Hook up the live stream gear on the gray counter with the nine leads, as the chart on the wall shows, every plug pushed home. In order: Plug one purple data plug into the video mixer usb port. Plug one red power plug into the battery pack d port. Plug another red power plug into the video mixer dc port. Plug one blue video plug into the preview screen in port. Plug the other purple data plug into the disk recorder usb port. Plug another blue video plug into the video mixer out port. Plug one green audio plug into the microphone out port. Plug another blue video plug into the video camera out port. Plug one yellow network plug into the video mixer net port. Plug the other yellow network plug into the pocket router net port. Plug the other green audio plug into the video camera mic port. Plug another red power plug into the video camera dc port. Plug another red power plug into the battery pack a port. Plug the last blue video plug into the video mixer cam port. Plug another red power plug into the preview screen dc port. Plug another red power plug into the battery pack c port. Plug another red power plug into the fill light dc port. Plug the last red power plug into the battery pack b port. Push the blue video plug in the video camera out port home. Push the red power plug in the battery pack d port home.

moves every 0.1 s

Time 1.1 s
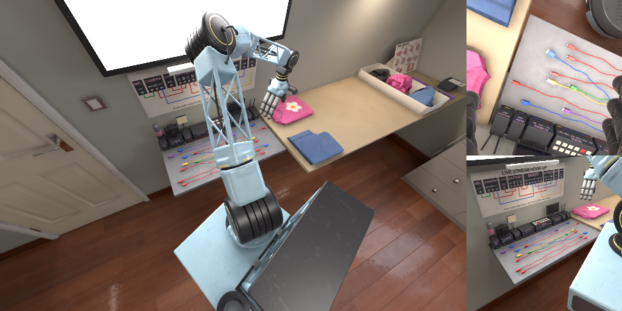C554 R561662455500600501431500428152t500408676i530590678m500590678r470590678e483551381

hold
Ri500503499r500503499
Ri500513494r500513494
Ri500520490r500520490
Ri500528482r500528482
Ri500522485r500522485
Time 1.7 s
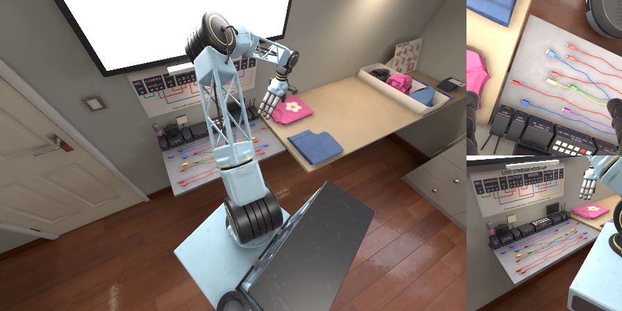C554 R561662455500600501431500428152t500407676i530613666m500590678r470613666e483551381

Ri500515489r500515489
Ri500508494r500508494
hold
hold
B503500494
B512500480
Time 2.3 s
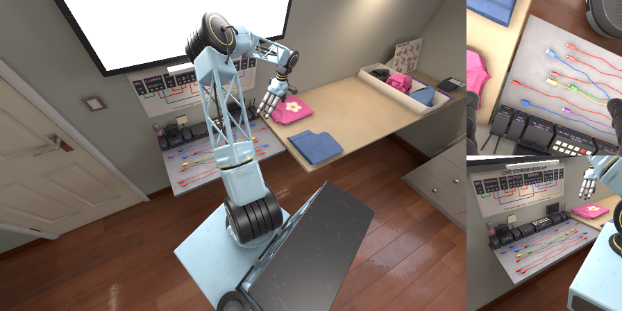C554 R561662455500600501431500428152t500407676i530624658m500590678r470624658e483551381

R501500500 B523499462
R501501501 B530499449
B531499447
B527499454
B518499469
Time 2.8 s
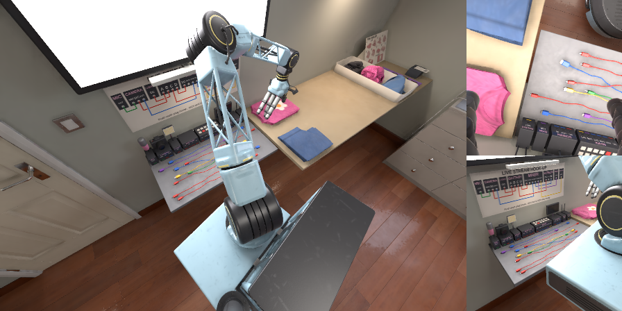C555 R562662454500600500431500428152t500407676i530624658m500590678r470624658e483551381

hold
R499499499
hold
hold
hold
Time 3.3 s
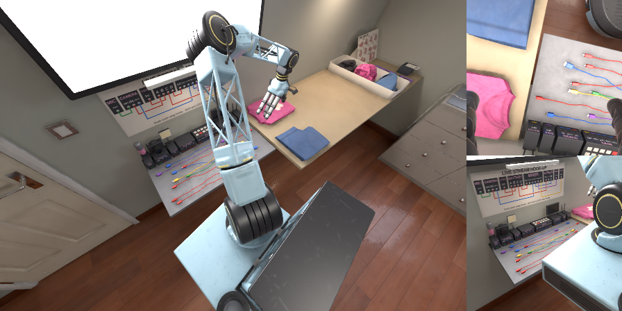C555 R562662454500600501431500428152t500407676i530624658m500590678r470624658e483551381

hold
hold
hold
hold
R500500500
R499503501501500501500
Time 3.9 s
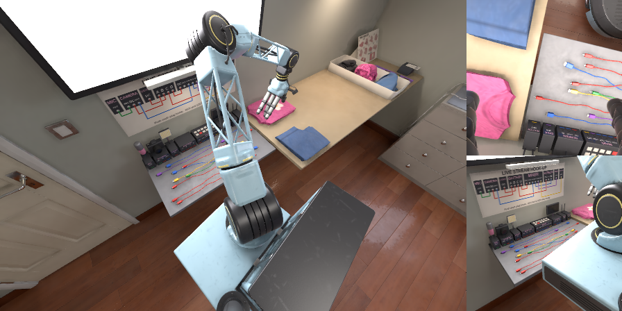C554 R561662455500600501431500428152t500407676i530624658m500590678r470624658e483551381

R498507503502499502500
R498511505503498502500
R497514507505498503500
R496517508506498504500
R495519509507498504500
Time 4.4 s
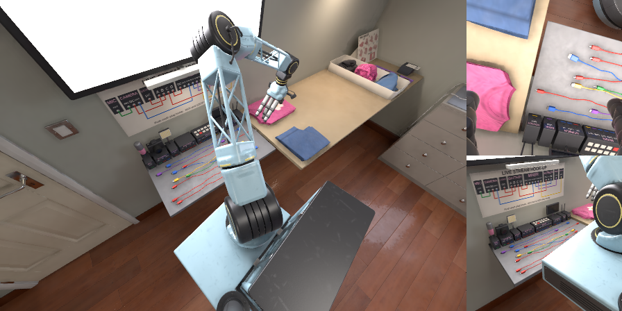C554 R560669458494600508433502426152t500407676i530624658m500590678r470624658e486551382

R495522510509498504500
R493524511510498504500e516496501
R494525511511499504500e520495501
R494525512511499504500e520496501
R494526512512500504500e521497502
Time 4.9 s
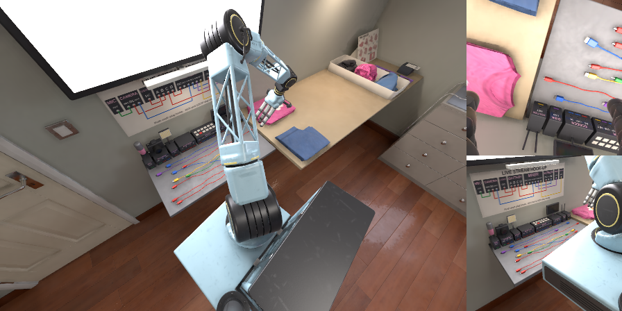C554 R556681465487596524434510425152t500407676i530624658m500590678r470624658e493550383

R494526511512501503500e522496501
R495525508512502502500e524495500
R496525506511503501500e524495499
R497524504510504500500e525496499
R497524502509505499500e525495498
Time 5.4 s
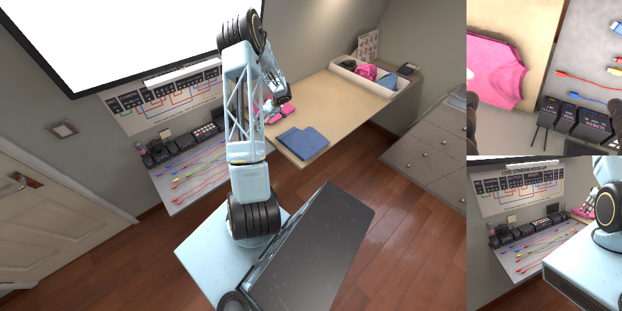C554 R554694469487590542431522431152t500407676i530624658m500590678r470624658e505549384

R496521500507506497500e524494497
R495519498506507496500e522494496
R492515497504507496500e519494496
R490513497502507496500e516495496
R487510497500507495500e513494495
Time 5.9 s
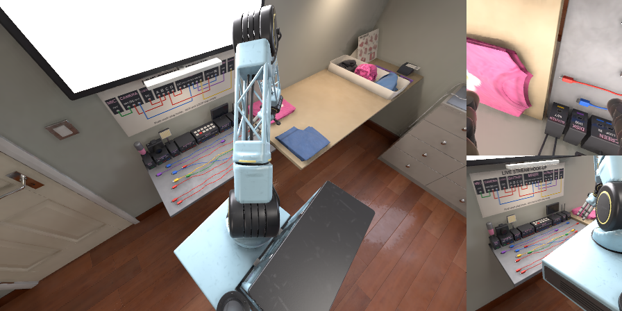C554 R551703468498587549425531442152t500407676i530624658m500590678r470624658e515546382

R484508496499507495500e511494494
R480505493497506496500e508493494
R477504491495506497500e506493494
R474503489494506497500e506493494
R471503486492505498500
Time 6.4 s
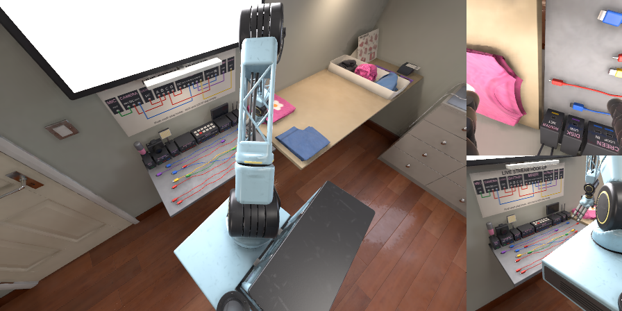C555 R542705465509590544421533448152t500407676i530624658m500590678r470624658e518543380

R468502481490504499500
R465501479489503500500e504493494
R466500478489503500500e502494495
R465499477489502501500e504495495
R466497476489501502500e506495495
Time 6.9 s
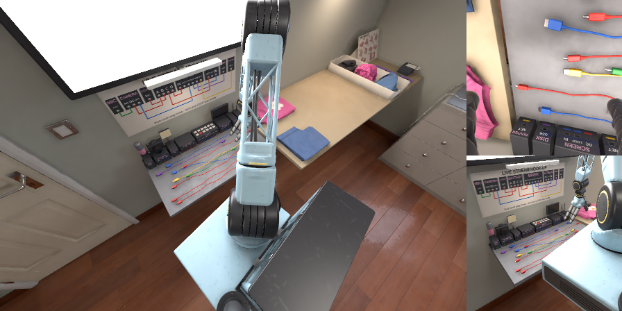C554 R524705453511596526418524447152t500407676i530624658m500590678r470624658e519540377

R466496476489500503500e506495495
R466496476489500504500e506496496
R467496477489499504500e505497496
R470495478490499504500e505497497
R473494481492499504500e505497497
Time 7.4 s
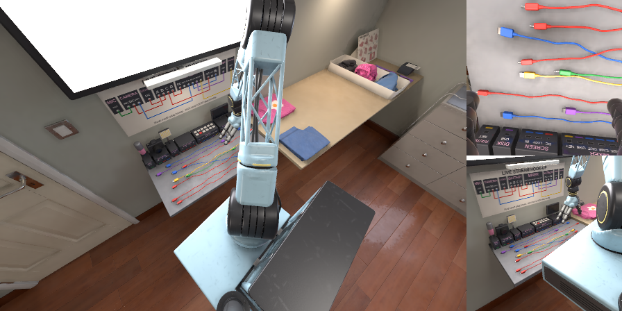C555 R507703441505599509418509443152t500407676i530624658m500590678r470624658e520538374

R478494483493499504500e505497498
R481495486494499503500e504499498
R485496489495499503500e503500499
R489497492496499502500
R494498495497499502500
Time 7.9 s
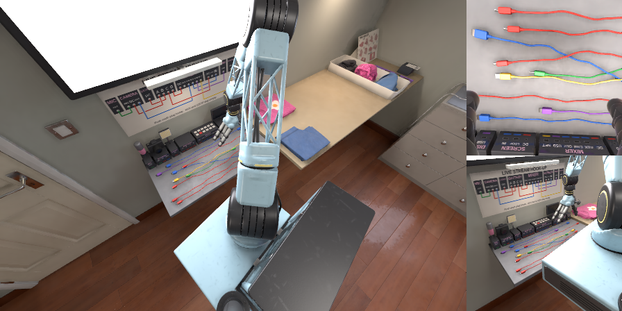C554 R499701435501600501419501442152t500407676i530624658m500590678r470624658e521536373

R497499498
hold
hold
hold
R492509510500503500500t500503500m500497500
R483518521500507499500t500506500m500494500
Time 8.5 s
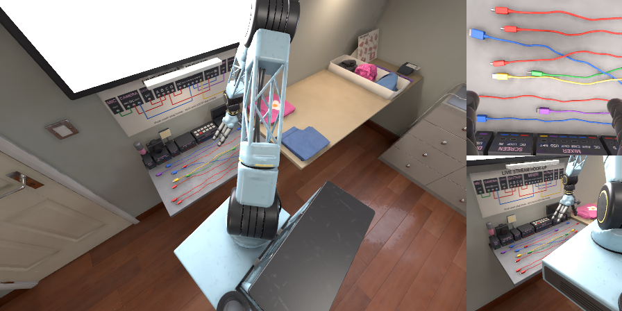C554 R498702436500600500418500442152t500408676i530624658m500590678r470624658e521538375

R474527530500513499500t500509500m500491500
R471529533501518499500t500510500m500490500
R472528532501519499500t500510500m500490500
R474526530501517499500t500509500m500489500
R478522526501511500500t500507499m500489499
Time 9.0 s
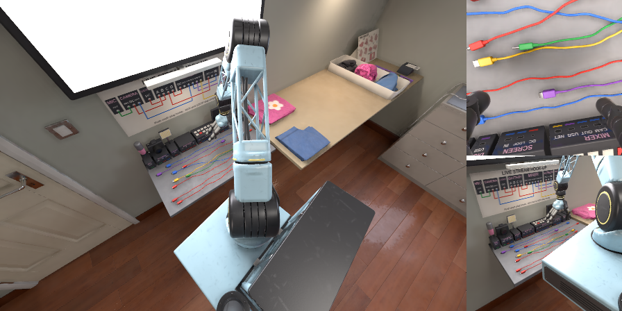C554 R485715451501600499406501467129t500422677i530624658m500574679r470624658e507553387

R484517520501506500500t500506499m500489499
R491509511501503500500t500506500m500490500
Rt500507500m500490500
Rt500508500m500489500
R500499500t500509500m500488500
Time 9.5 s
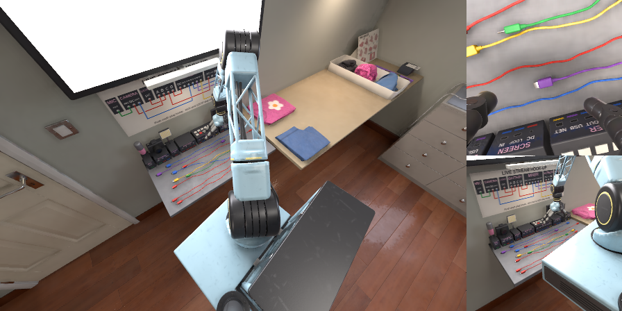C554 R480720457501600500404501473104t500431676i530624658m500558678r470624658e503559391

Rt500509500m500488500
Rt500509500m500495500
Rt500509500m500495500
Rt500509500
R500510499t500509500
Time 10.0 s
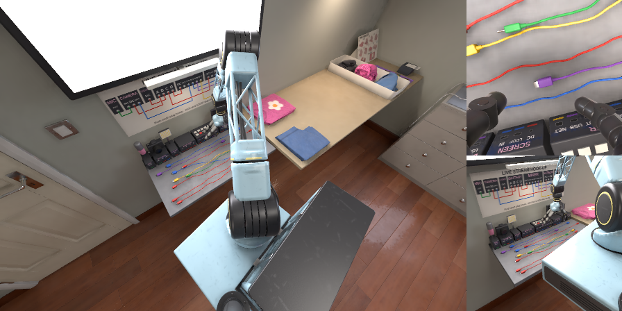C554 R480720457501600500404501473082t500443676i530624658m500548678r470624658e503559391

R499525498501501500500t500503500m500499500
R499537498i500500499m500494500r500500499
R499538499500501500500t500501500i500501499m500499500r500501499
R500527500500501500500t500504500
Rm500503500
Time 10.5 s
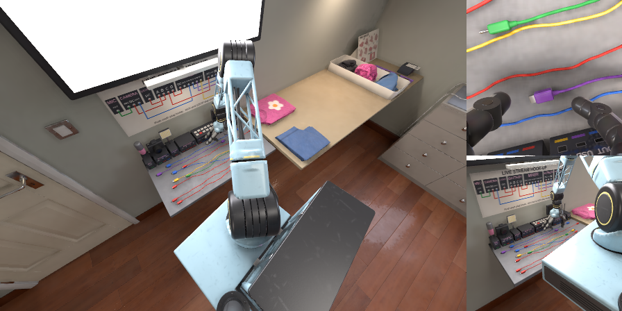C555 R480735456501600500403501474074t500447676i530622660m500545678r470622660e501569396

R500502500t500501500m500499500
Rt500504499i500501499m500493499r500501499
Rt500501500i500502498m500501500r500502498
Rt500502500m500498500
R500502499i500504496m500505501r500504496
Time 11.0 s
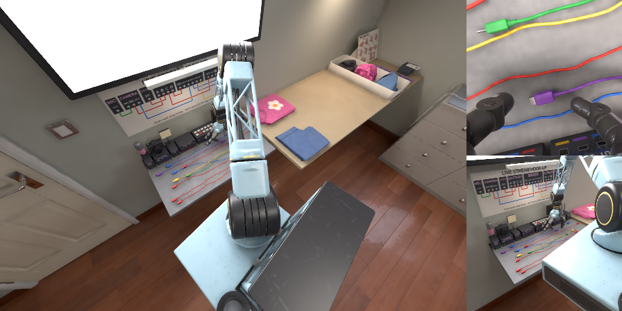C555 R480735456501600501403501474070t500451676i530622660m500544678r470622660e501570396

R500505499
R501507499500501500500m500503500
R500506500i500504496r500504496
R500506500
R500506500
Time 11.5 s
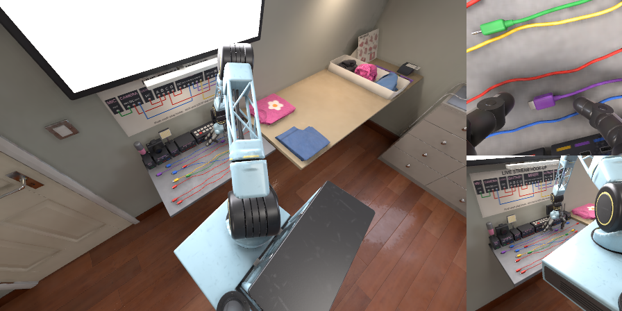C554 R480738456501600501403501475072t500451676i530622660m500546678r470622660e500572397

R500506500i500503497r500503497
R500506500
R500506500
R500506500
R500500500i500503497r500503497
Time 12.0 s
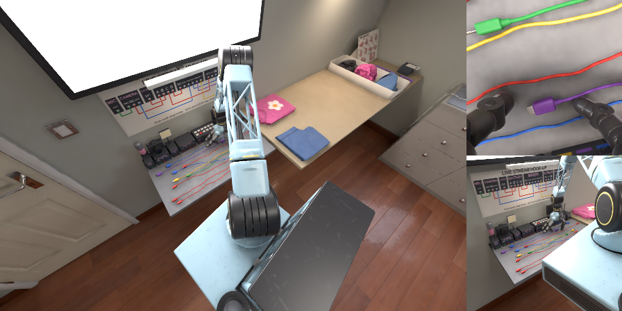C554 R480741456500600501403501475072t500451676i530621660m500546677r470621660e501574398

hold
Rm500500501
Ri500503497r500503497
hold
hold
R500505500t500502497i500505495m500498497r500505495
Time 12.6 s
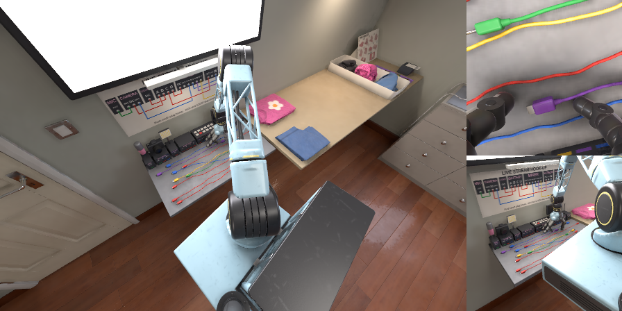C554 R480740456501600501403501475072t500451676i530619662m500546678r470619662e501574398

R499509499t500506492m500495492
R498511499t500509486m500491487
R497512499t500511484m500489485
R496511499499498500500t500512488m500490489
R498508499499496501500t500508493m500490494
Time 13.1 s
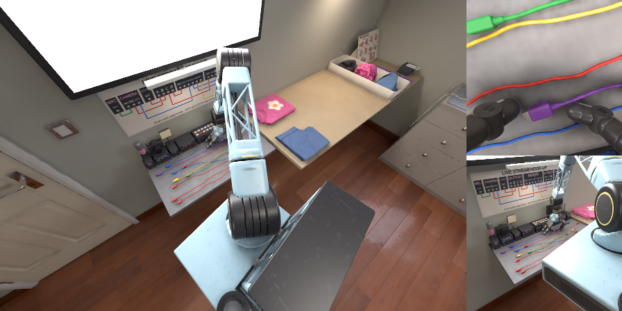C554 R479744456501600500403501475048t500462660i530619662m500534662r470619662e499577399

R498504499500495501500t500505497m500490498
R498502499500495501500t500503500m500489500
R497501498500495500500t500503501m500489500
R498501499500495499500t500505502m500489500
R498500499500495499500t500503501m500500499
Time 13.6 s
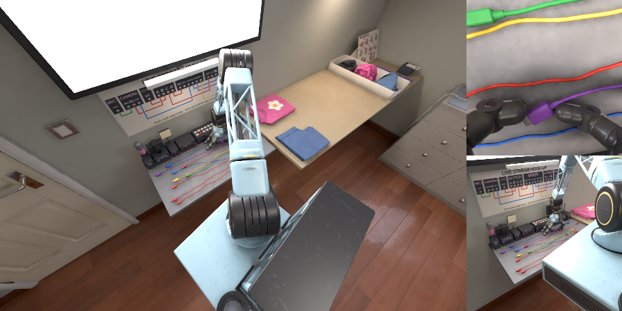C554 R478745456500600500406500467028t500469658i530619662m500521661r470619662e501578400

R498501499500494500500t500505499i500504496m500497497r500504496
R498501499501494500500t500508498i500501500m500493496r500501500
R498501499500495500500t500507498i500496503m500492497r500496503
R498500499500496500500i500493506m500492497r500493505
R498500500500497500500t500505498i500492506m500492497r500492506
